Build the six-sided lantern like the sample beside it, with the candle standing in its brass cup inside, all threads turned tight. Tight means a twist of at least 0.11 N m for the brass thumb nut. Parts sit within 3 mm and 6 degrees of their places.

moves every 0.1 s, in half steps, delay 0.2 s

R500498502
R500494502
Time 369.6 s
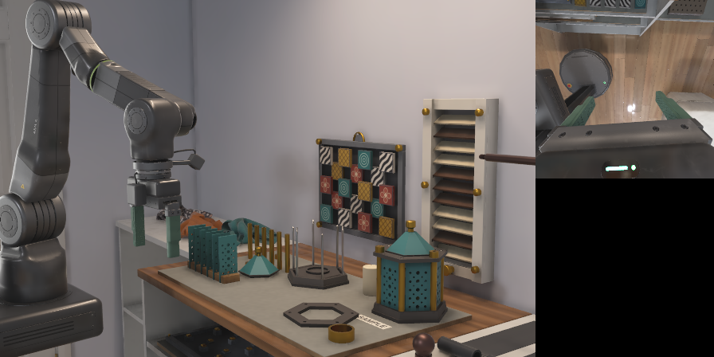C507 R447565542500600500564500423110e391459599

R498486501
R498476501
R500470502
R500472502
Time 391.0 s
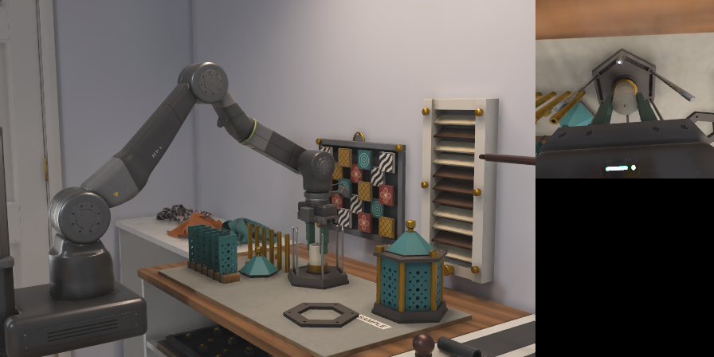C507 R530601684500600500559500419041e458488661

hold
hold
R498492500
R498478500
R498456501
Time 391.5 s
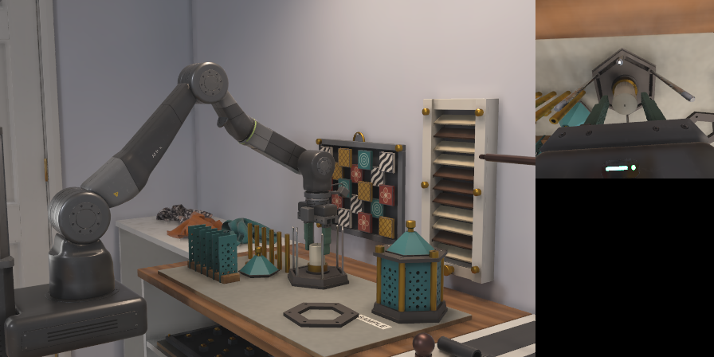C507 R530601684500600500559500419058e458488661

R493432503500496500500
R482418516500482500500
R462420538500460500500
R448438556500442500500
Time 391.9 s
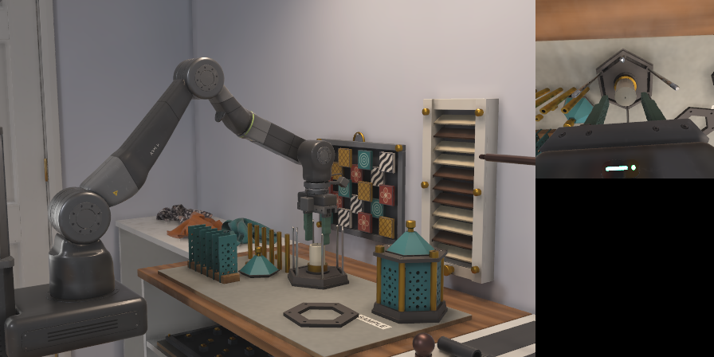C507 R530592684500600500560500420058e455485659

R440462564500432500500
R440488564500432500500
R446514557500438500500
R457534541500454500500
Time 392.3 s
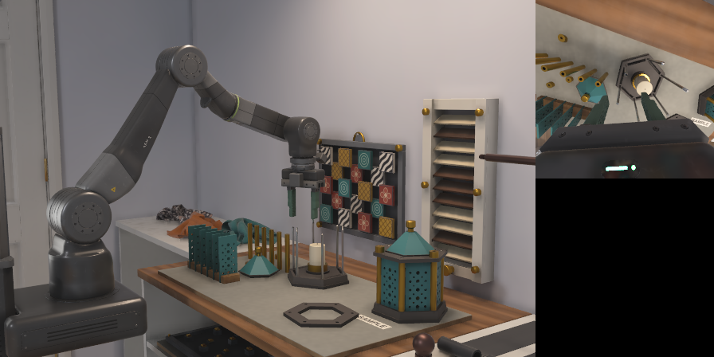C507 R520579695500600500586500449058e445478661

R476546523500474500500
R490542508500488500500
R496528501
R499514498502500500500
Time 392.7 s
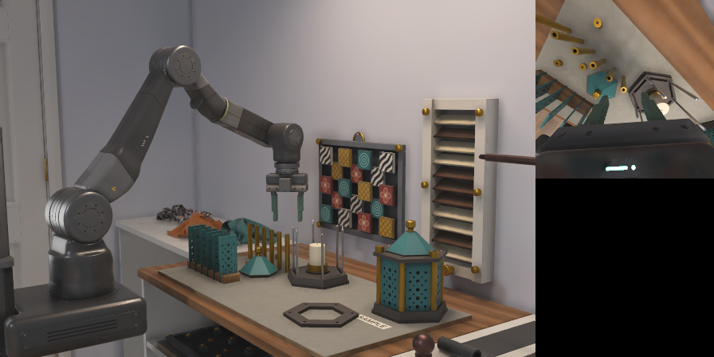C507 R511585705500600499598499483058e441478666

R499504498
hold
hold
R498510500
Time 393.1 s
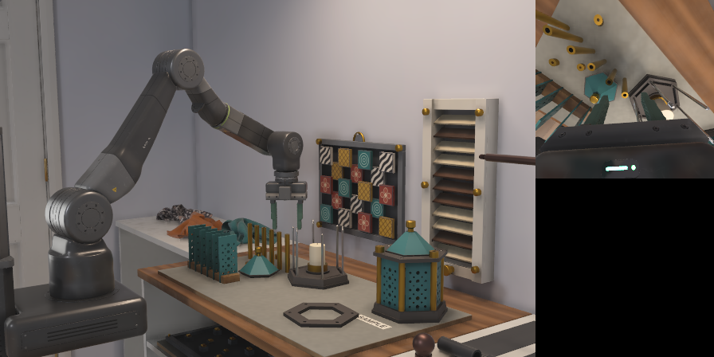C507 R511589705500600500599500484058e443480667

R499524498
R499536498
R499538498
R500528500
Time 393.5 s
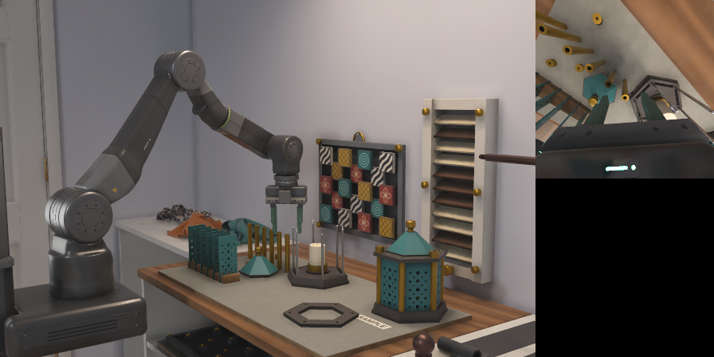C507 R511593705500600500599500484058e444481668

R498516500
R498508500
hold
R499498498
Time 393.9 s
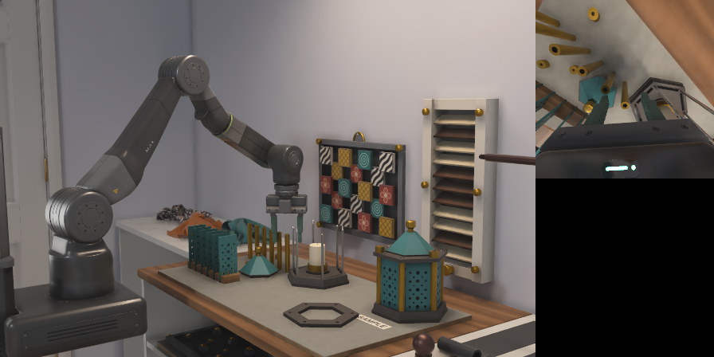C507 R511599705500600500599500484058e446483670

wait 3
R498498500500500500460
R498498500500500500460
R499498498500500500460
R500498498500500500460
R500498498500500500479
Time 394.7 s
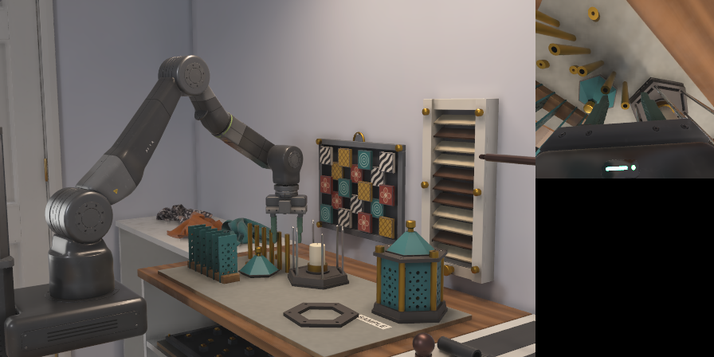C507 R511599705500600500599500484050e446484670

R498500500
hold
hold
R498492500
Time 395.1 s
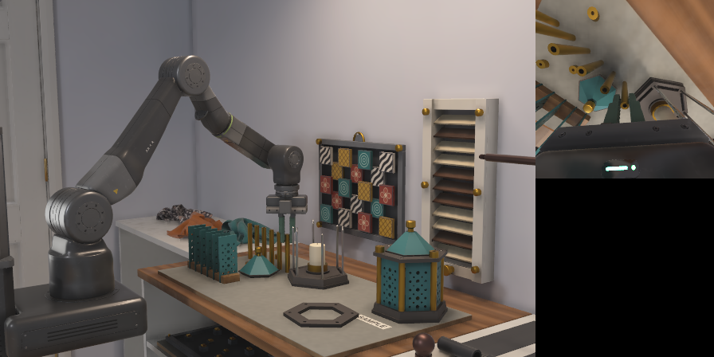C507 R511599705500600500599500484014e446484670

R498480500
R499458498
R499432498
R500412498
